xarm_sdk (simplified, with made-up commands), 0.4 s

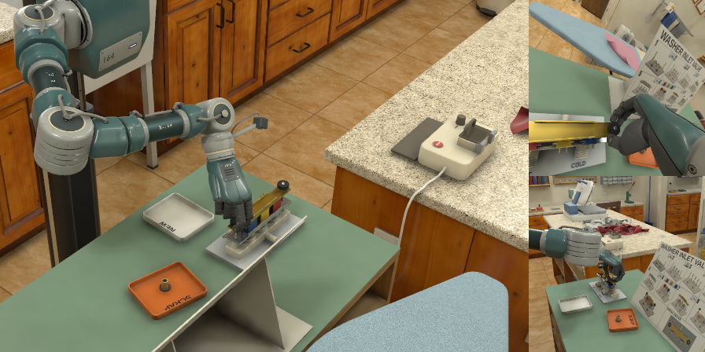R 537 -96 959, 0 1 -100, 87 -49 -1, 20, tips 16 29 125, 24 64 125, 7 64 126, -10 42 56, -22 42 51. Base. Camera 1312 -1154 2045, -45 67 -59, 81 59 5
arm.set_servo_cartesian([537.4, -96.4, 959.1, -179.4, -0.6, 60.5])
arm.set_gripper_position(179)
arm.move_thumb(15.7, 29.0, 124.6)
arm.move_index(24.3, 64.1, 125.3)
arm.move_middle(6.7, 64.3, 126.2)
arm.move_ring(-9.9, 42.4, 56.0)
arm.move_little(-21.8, 41.9, 51.2)
base.move(0.0, 0.0, 0.0)

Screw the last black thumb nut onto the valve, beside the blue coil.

arm.set_servo_cartesian([534.7, -96.3, 961.0, -179.8, -0.2, 97.0])
arm.set_gripper_position(244)
arm.move_thumb(15.4, 25.8, 124.5)
arm.move_index(24.3, 69.3, 125.3)
arm.move_middle(6.4, 68.9, 126.2)
arm.move_ring(-10.0, 42.6, 55.7)
arm.move_little(-21.1, 41.1, 51.8)
base.move(0.1, 0.1, 0.0)
